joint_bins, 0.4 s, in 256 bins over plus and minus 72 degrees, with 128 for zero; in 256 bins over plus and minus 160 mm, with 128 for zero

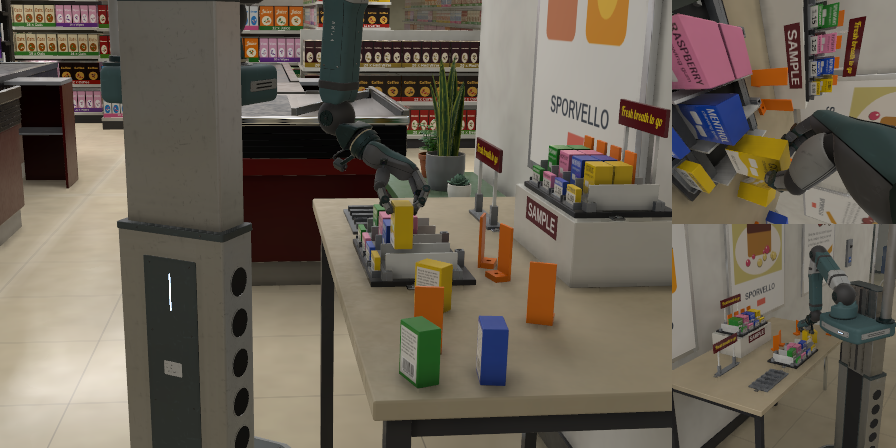R joints 100 56 129 -59 -56, -45 -473 984, -57 -36 -74, 51 -86 2, 32, tips 15 23 124, 22 69 126, 4 70 125. Torso joints 859. Base. Camera -1561 -1045 1348, 88 41 -24, 43 -90 1

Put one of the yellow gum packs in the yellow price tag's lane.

128 130 127 126 128 45 128 128 128 128 128 128 128 128 128 128 128 128 128
